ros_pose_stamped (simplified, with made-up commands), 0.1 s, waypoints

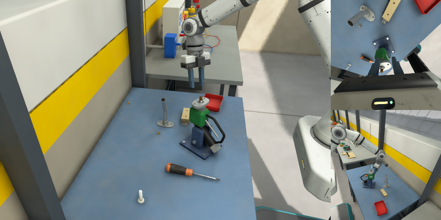R 568 -121 258, -15 18 -97, -75 -66 -1, 34. Base. Camera 448 816 744, 22 -81 -55, -97 -26 0
pose: {position: {x: 0.5675, y: -0.1212, z: 0.2575}, orientation: {x: -0.906, y: 0.407, z: 0.105, w: 0.051}}
gripper: {position: 0.0338}
base: {forward: 0.0000, left: 0.0000, turn_left: 0.000}

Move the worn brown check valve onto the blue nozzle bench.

pose: {position: {x: 0.5570, y: -0.1002, z: 0.2793}, orientation: {x: -0.930, y: 0.359, z: 0.074, w: 0.031}}
base: {forward: -0.0001, left: 0.0000, turn_left: 0.000}
